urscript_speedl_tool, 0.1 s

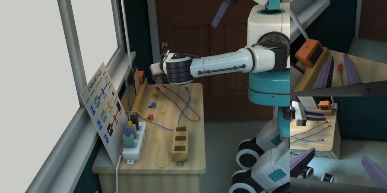R 292 431 1611, -52 85 -6, 17 16 97, 128. L -5 640 1504, -26 61 75, 95 0 33, 27. Camera 709, -5 44 90, 99 10 0

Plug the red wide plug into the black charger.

speedl(in_tool([0.000, 0.000, 0.000, 0.00, 0.00, 0.00]), a=5) # right
rq_move(0) # right
speedl(in_tool([-0.081, -0.002, 0.062, 0.03, 0.00, -0.02]), a=5) # left
rq_move(202) # left
